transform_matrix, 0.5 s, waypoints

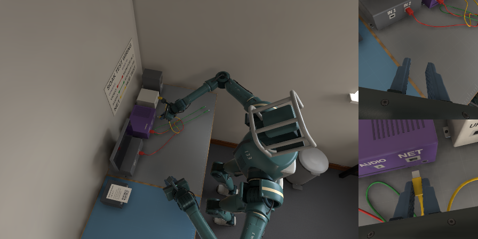R 617 -247 48, 57 0 -82, 1 -100 0, 14. L 457 204 191, 48 -55 -68, -76 -65 0, 26. Base. Camera 373 539 1271, 9 -54 -84, -98 -21 4
right matrix: 0.821 0.006 0.571 0.617 0.006 -1.000 0.003 -0.247 0.571 0.001 -0.821 0.048; gripper: 0.014
left matrix: 0.442 -0.759 0.478 0.457 -0.519 -0.651 -0.554 0.204 0.732 -0.004 -0.682 0.191; gripper: 0.026
base: 0.000 0.000 0.000

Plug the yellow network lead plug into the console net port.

right matrix: 0.821 0.003 0.572 0.642 0.003 -1.000 0.000 -0.247 0.572 0.002 -0.821 0.047; gripper: 0.000
left matrix: 0.442 -0.759 0.478 0.457 -0.519 -0.651 -0.554 0.204 0.732 -0.003 -0.681 0.191
